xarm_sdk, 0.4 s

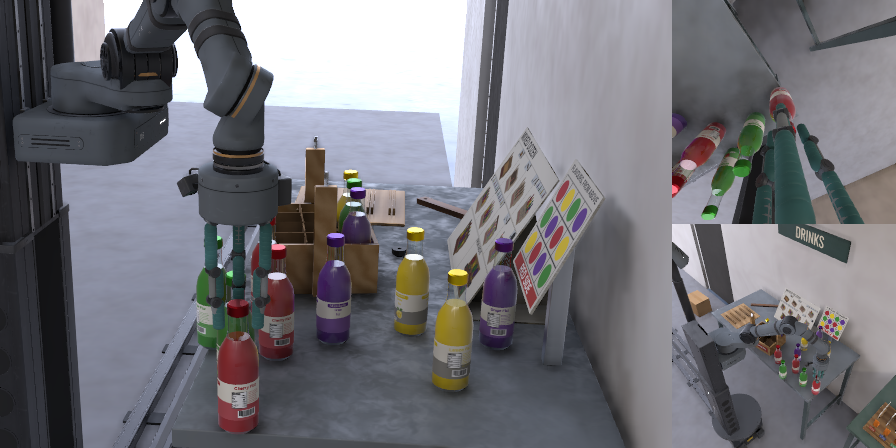R 428 -483 163, 0 1 -100, 20 -98 -1, 42. Base. Camera 660 -1590 660, -9 95 -31, 99 11 3
arm.set_servo_cartesian([428.1, -483.4, 162.5, -179.6, 0.2, 11.3])
arm.set_gripper_position(282)
base.move(0.0, 0.0, 0.0)

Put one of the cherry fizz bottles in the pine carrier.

arm.set_gripper_position(3)
